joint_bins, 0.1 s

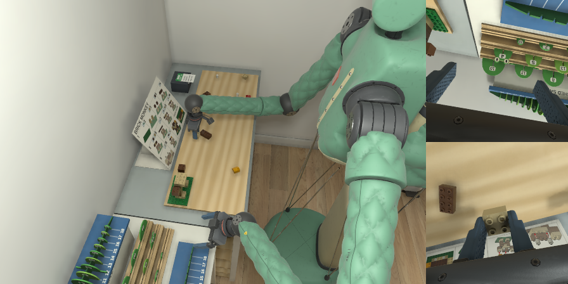R joints 17 13 -26 99 20 -108 28, 696 -121 909, 0 0 -100, -1 100 0, 31. L joints -3 71 -45 128 -13 -50 85, 533 393 950, 77 0 -64, 0 100 0, 110. Torso joints 945. Base. Camera 358 891 2112, 16 -62 -77, -97 -23 -1

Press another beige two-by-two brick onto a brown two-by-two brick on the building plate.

132 122 124 125 125 126 131 0 128 128 128 128 128 128 128 255 128 128 128 128
